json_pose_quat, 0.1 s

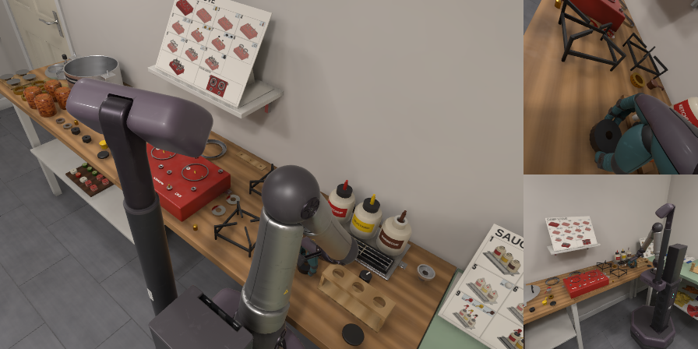R 368 60 28, 0 0 -100, 50 87 0, 46, tips 15 15 124, 24 76 126, 6 76 125, -10 40 61, -21 40 55. Base. Camera -252 -216 942, 61 46 -65, 64 -77 5
{"arm": {"position": [0.368, 0.060, 0.028], "rotation": [0.002, -0.259, -0.966, 0.000], "gripper": 0.046, "thumb": [0.015, 0.015, 0.124], "index": [0.024, 0.076, 0.126], "middle": [0.006, 0.076, 0.125], "ring": [-0.010, 0.040, 0.061], "little": [-0.021, 0.040, 0.055]}, "base": [0.000, 0.000, 0.000]}

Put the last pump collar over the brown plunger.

{"arm": {"position": [0.392, 0.057, 0.080], "rotation": [0.002, -0.225, -0.974, 0.000], "gripper": 0.031, "thumb": [0.016, 0.027, 0.123], "index": [0.024, 0.070, 0.125], "middle": [0.007, 0.070, 0.124], "ring": [-0.010, 0.041, 0.058], "little": [-0.021, 0.040, 0.053]}}
